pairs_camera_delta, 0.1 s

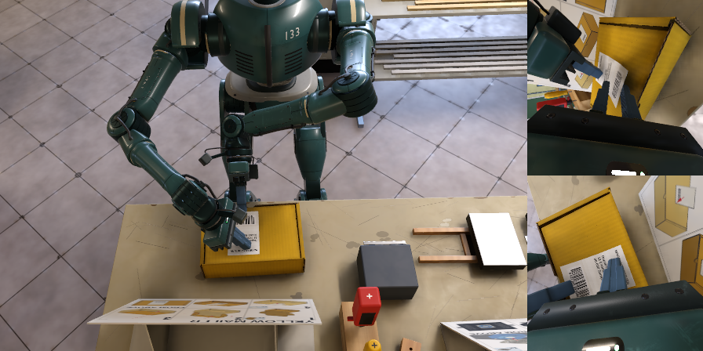R -44 164 1129, 54 56 63, -13 80 -59, 0. L -53 87 1173, 6 100 1, 1 -1 100, 21. Base. Camera 1090, -4 -60 -80

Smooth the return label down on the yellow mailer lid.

R: position x=-1 y=+3 z=+4 rotation rx=+0.3 ry=-0.3 rz=+0.2 | L: position x=+0 y=-8 z=-1 rotation rx=+0.1 ry=+0.0 rz=+0.0 | base forward=+0 left=+0 turn_left=+0.0
